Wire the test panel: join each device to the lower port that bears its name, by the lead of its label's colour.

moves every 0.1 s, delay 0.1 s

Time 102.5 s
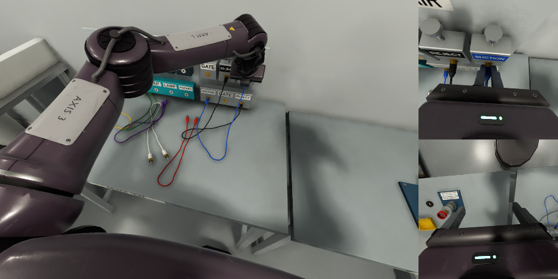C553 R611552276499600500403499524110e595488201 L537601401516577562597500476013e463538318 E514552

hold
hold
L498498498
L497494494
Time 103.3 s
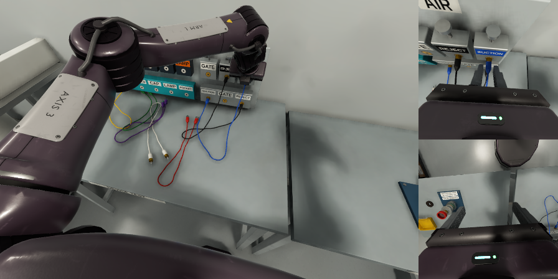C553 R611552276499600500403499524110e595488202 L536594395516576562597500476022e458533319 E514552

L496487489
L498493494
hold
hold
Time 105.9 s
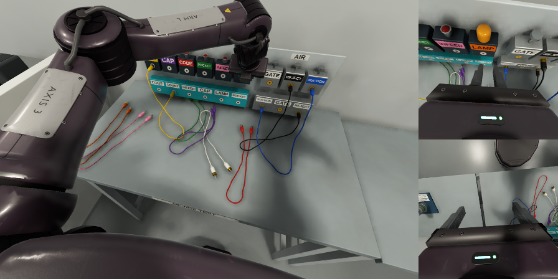C553 R612552276500600500403500524110e595488201 L536591392516577562597499476022e457531318 E514552

hold
hold
hold
hold
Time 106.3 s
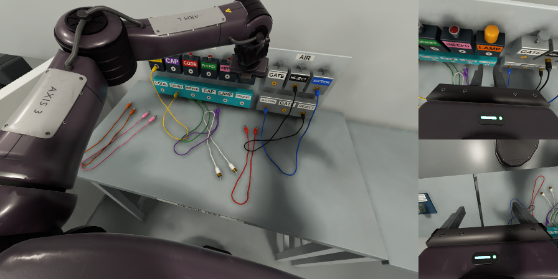C553 R612553276499600500403499524110e594488202 L535591392516577562597500476022e456532318 E514552

hold
hold
hold
hold
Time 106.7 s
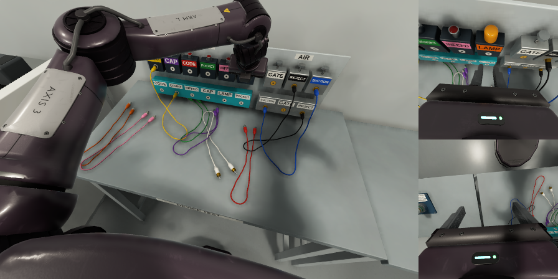C553 R611552276499600500403499523110e595488202 L535591392516577562597500476022e457532318 E514552

hold
L498500498
L490504492498503501500
L481510485496506502500
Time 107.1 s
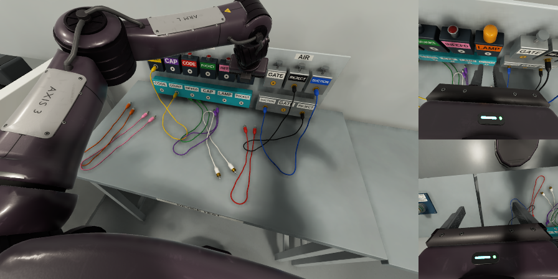C553 R611553276499600500403499524110e594488202 L534591392516577562597500475022e454532319 E514552

L472516479495509503500
L467520474494512505500
L465522470492513505500
L464523469492513505500
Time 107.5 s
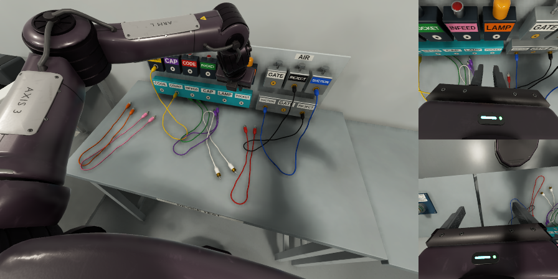C553 R611552276499600500403499524110e595488202 L523599382520583552592503460022e438534319 E514552

L464523470492514506500
L463523470492514506500
L463523470492513505500
L464523470492513505500e471505490
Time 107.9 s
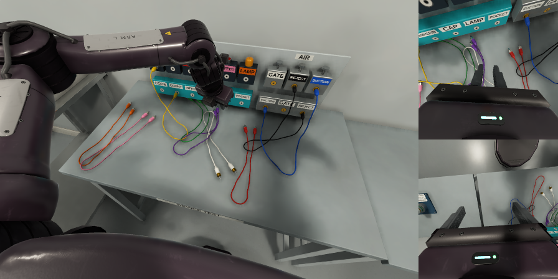C553 R612552276499600500403499524110e595488202 L507610369522590538581505442022e421537315 E514552

L464523470492513506500
L464522470492513506500
L465522471492513505500
L468520473493512505500
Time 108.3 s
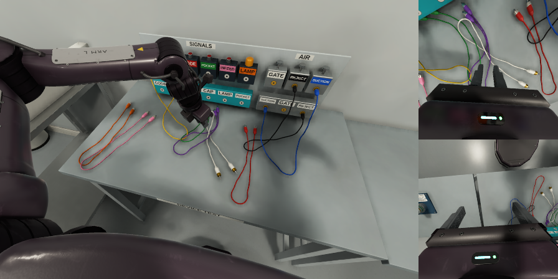C553 R612552276499600500403499524110e595488202 L491620356520595522567503426022e409539310 E514552

L474516478494510504500
L482511484496507502500
L491506492498503501500
L497501497
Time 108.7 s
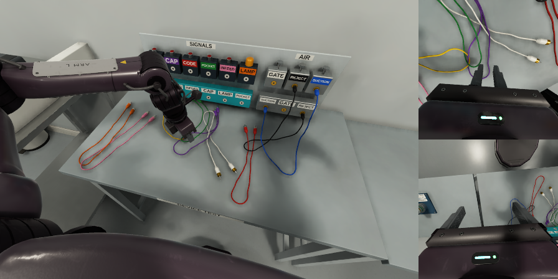C553 R612552276499600500403499524110e595488202 L481626347518598512557500418022e404541307 E514552

hold
hold
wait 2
L500499500
hold
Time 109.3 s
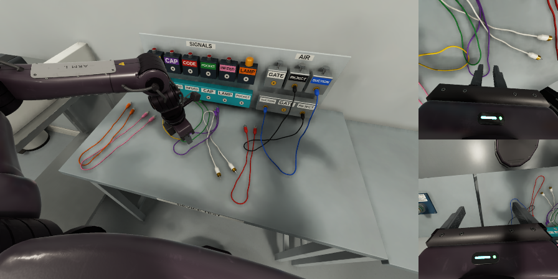C553 R612552276499600500403499524110e595488202 L481626347518598512557500418022e404541307 E514552

hold
hold
L502509501500500501493
L503520502
L504526503
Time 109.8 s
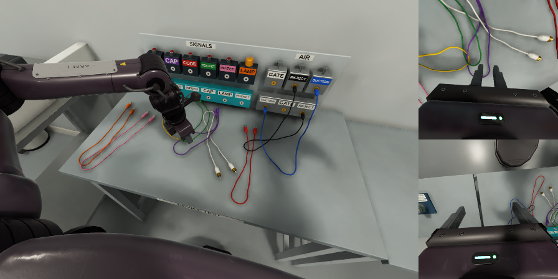C553 R612552276499600500403499524110e595488202 L482629348517598512557500418022e407543309 E514552

L505526503e509509507
L504522502e509505506
L502517500
L501512501
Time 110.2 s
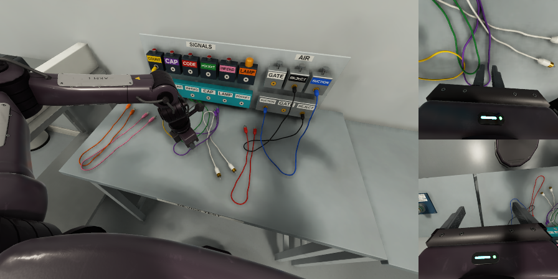C553 R612552276499600500403499523110e595488202 L484640349517598512557500418015e410546311 E514552

L501510501
L501507500
hold
hold
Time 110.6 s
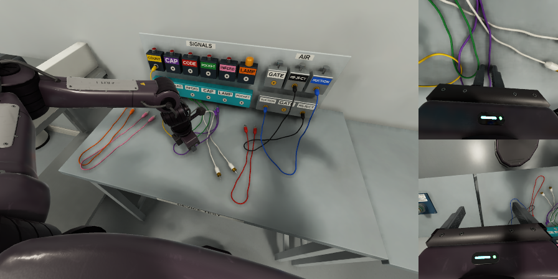C553 R612552276499600500403499524110e595488202 L484644350517598512557500418015e411547312 E514552

L500500499500500500484
hold
hold
hold
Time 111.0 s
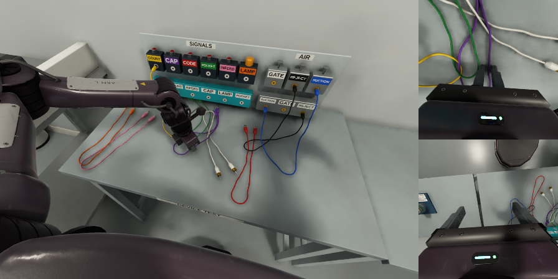C553 R612552276499600500403499524110e595488202 L484644350517598512557500418005e411547312 E514552

hold
hold
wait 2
L503495491
L507491482
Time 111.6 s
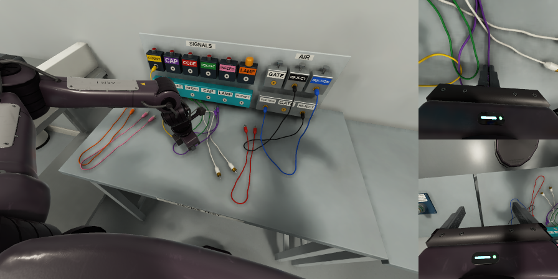C553 R612552276499600500403499524110e595488202 L484644349517598512557500418002e411547312 E514552

L510490476
L511491472
L512494471
L512498471
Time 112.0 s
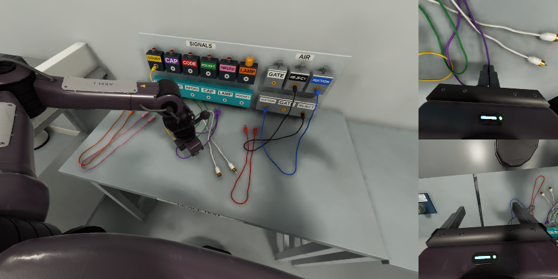C553 R612552276499600500403499524110e595488202 L489640339517598512557501418002e411546312 E514552

L512502471
L512503473
L511503476
L509502480
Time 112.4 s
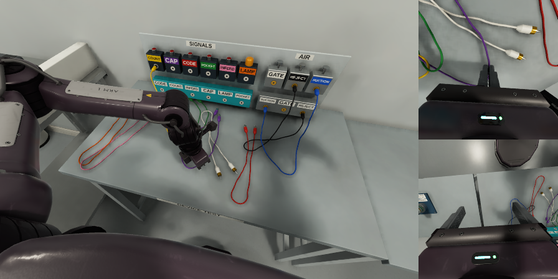C553 R612552276499600500403499524110e595488202 L495641327517598512557500418002e414548314 E514552

L505501488
L501500495
hold
hold
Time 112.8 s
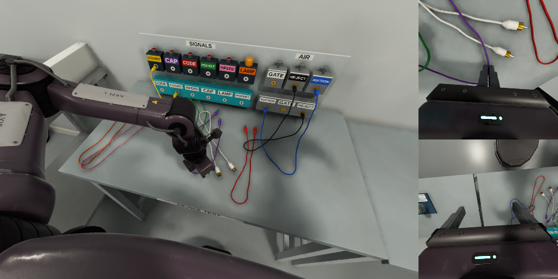C553 R612552276499600500403499524110e595488202 L497641323517598512557500418002e416548314 E514552

hold
hold
L499499499500500500521
hold
hold
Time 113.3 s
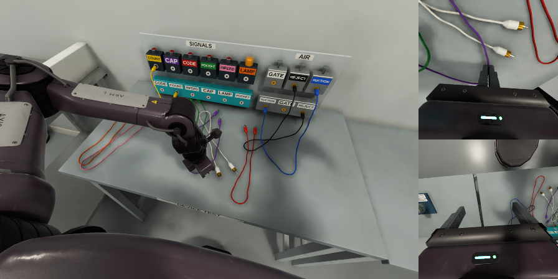C553 R612552276499600500403499524110e595488202 L497641323517598512557500418002e416548314 E514552

hold
hold
hold
L499498499
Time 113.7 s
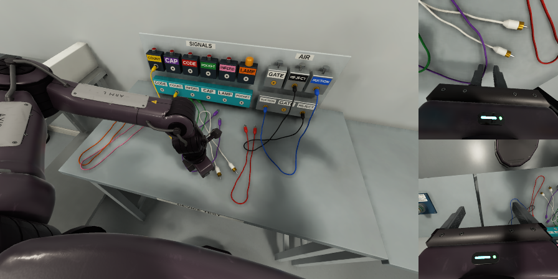C553 R612552276499600500403499524110e595488202 L497641323517598512557500418023e416548314 E514552

L498489498
L495479498
L491470503e487482493
L486466512500499500500
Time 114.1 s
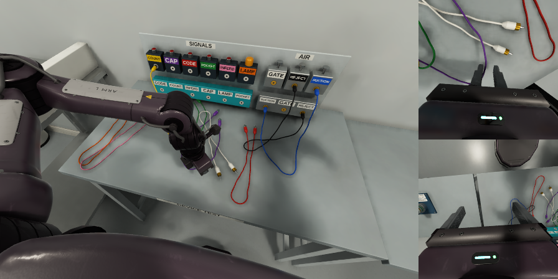C553 R612552276499600500403499524110e595488202 L495635322517598512557500418023e414546313 E514552

L481475526500497500500
L478487538499496500500
L479493542499497499500
L480494539500497500500
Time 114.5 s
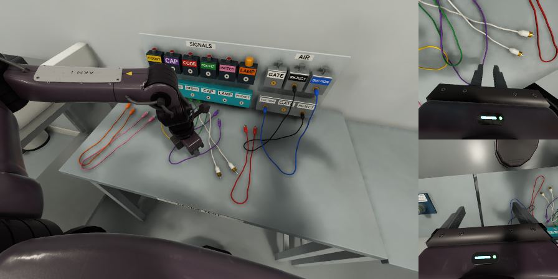C553 R612552277499600500403499523110e595488202 L486626338517598512560499420023e406541308 E514552

L484495530501497500500
L489496520
L494497510
hold
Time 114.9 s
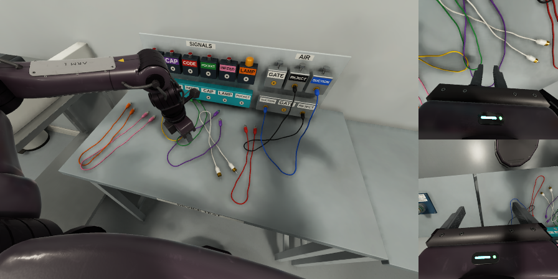C553 R612552276499600500403499524110e595488202 L481624348517598513562499422023e405541307 E514552

hold
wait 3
L500500498
hold
hold
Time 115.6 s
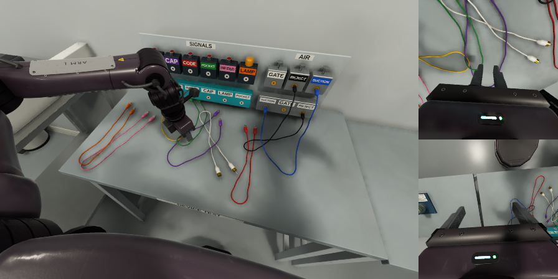C553 R612552276499600500403499524110e595488202 L481624348517598513562500422023e405541307 E514552

hold
L498510502
L496521506
L495528508
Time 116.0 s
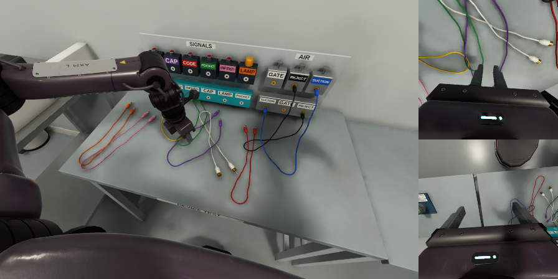C553 R612552276499600500403499524110e595488202 L480629350517598513562500422023e405543308 E514552

L496529508500499500500e506508505
L497524506
L500517503
L501514500
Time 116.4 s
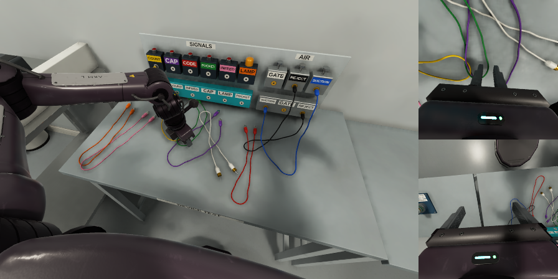C553 R612552276499600500403499523110e595488202 L479639352516598513563499422023e407545309 E514552

L501512501
L500507500
hold
L500499499
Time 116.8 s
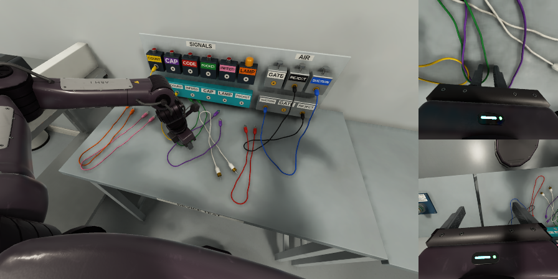C553 R612552276499600500403499524110e595488202 L480644353516598513563500422023e408548310 E514552

L500499499500500500477
hold
hold
hold
hold
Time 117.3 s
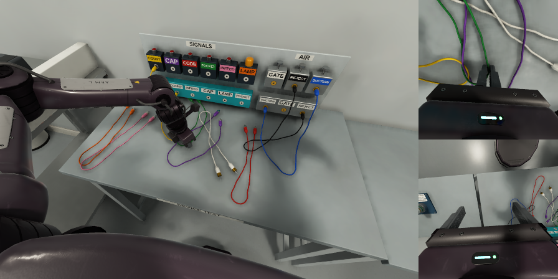C553 R612552276499600500403499524110e595488202 L480643353516598513563499422002e408548310 E514552

hold
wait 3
L498494491
L496489482500501500500
L493489475500502500500
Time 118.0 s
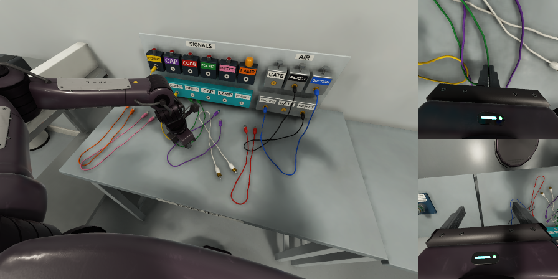C553 R612552276499600500403499524110e595488202 L479641349516598513563500422002e406547308 E514552

L493491472500503500500
L493494471500505501500
L493497471499507501500
L493499471499508501500
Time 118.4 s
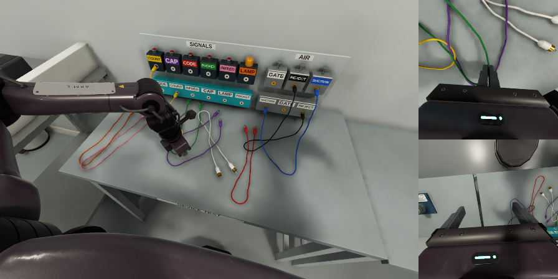C553 R612552276499600500403499524110e595488202 L477639338516598512558500418002e401547305 E514552

L493500470499508501500
L493501470499508501500e491497492
L493501470499509501500e491497492
L494500474500508501500
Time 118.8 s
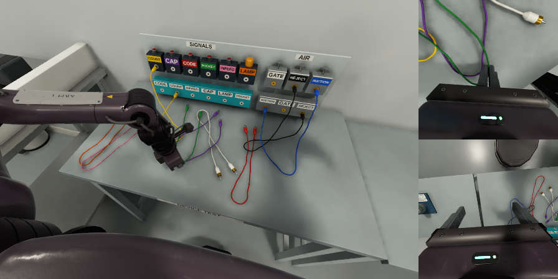C553 R612553276499600500403499523110e595488202 L474639326516598509547500412002e396547301 E514552

L495501479499506501500
L497500488
hold
hold
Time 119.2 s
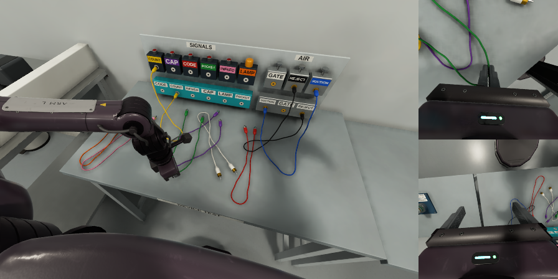C553 R612553277499600500403499523110e596488202 L472640319516599506541499409002e393547298 E514552

hold
hold
L499500499501500500520
hold
hold
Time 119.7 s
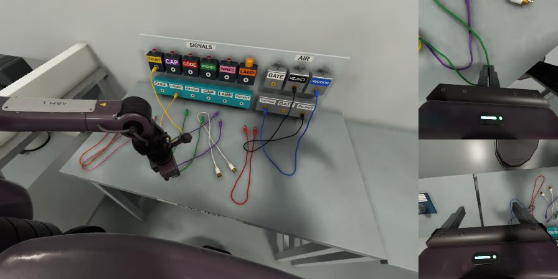C553 R612553277499600500403499524110e596488202 L472640319516598507541500409002e393548298 E514552

hold
hold
L500499499
L500497499
